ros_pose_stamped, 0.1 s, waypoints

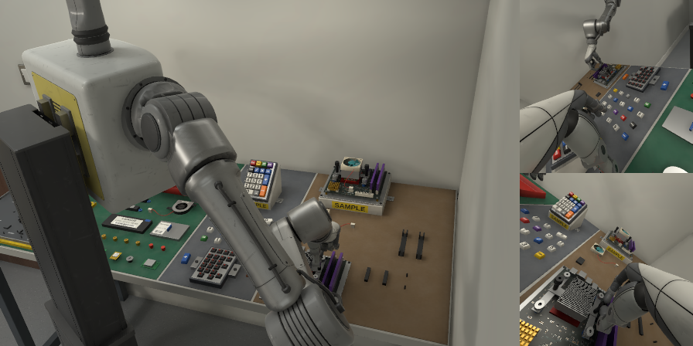R 386 -264 68, 1 1 -100, 91 41 2, 0, tips 18 40 123, 20 62 123, 7 48 68, -11 47 60. L 378 192 133, 0 0 -100, -14 99 0, 104, tips 9 10 133, 25 -112 135, 7 -113 135, -11 -113 131. Base. Camera -307 -903 880, 54 67 -51, 75 -66 -7
right_pose: {position: {x: 0.3861, y: -0.2637, z: 0.0685}, orientation: {x: 0.545, y: 0.839, z: 0.008, w: 0.003}}
right_gripper: {position: 0.0000}
right_thumb: {thumb_x: 0.0179, thumb_y: 0.0399, thumb_z: 0.1226}
right_index: {index_x: 0.0198, index_y: 0.0619, index_z: 0.1228}
right_middle: {middle_x: 0.0068, middle_y: 0.0482, middle_z: 0.0682}
right_ring: {ring_x: -0.0107, ring_y: 0.0470, ring_z: 0.0603}
left_pose: {position: {x: 0.3777, y: 0.1915, z: 0.1334}, orientation: {x: -0.070, y: 0.998, z: -0.002, w: 0.001}}
left_gripper: {position: 0.1037}
left_thumb: {thumb_x: 0.0088, thumb_y: 0.0099, thumb_z: 0.1331}
left_index: {index_x: 0.0249, index_y: -0.1125, index_z: 0.1348}
left_middle: {middle_x: 0.0065, middle_y: -0.1126, middle_z: 0.1353}
left_ring: {ring_x: -0.0113, ring_y: -0.1132, ring_z: 0.1313}
base: {forward: 0.0000, left: 0.0000, turn_left: 0.000}

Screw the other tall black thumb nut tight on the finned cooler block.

right_pose: {position: {x: 0.3840, y: -0.2628, z: 0.0660}, orientation: {x: 0.755, y: 0.656, z: 0.005, w: 0.009}}
right_thumb: {thumb_x: 0.0217, thumb_y: 0.0708, thumb_z: 0.1041}
right_index: {index_x: 0.0253, index_y: 0.0329, index_z: 0.1025}
right_middle: {middle_x: 0.0068, middle_y: 0.0477, middle_z: 0.0686}
right_ring: {ring_x: -0.0106, ring_y: 0.0463, ring_z: 0.0606}
left_pose: {position: {x: 0.3782, y: 0.1913, z: 0.1332}, orientation: {x: -0.070, y: 0.998, z: -0.002, w: 0.001}}
base: {forward: 0.0000, left: 0.0001, turn_left: 0.000}
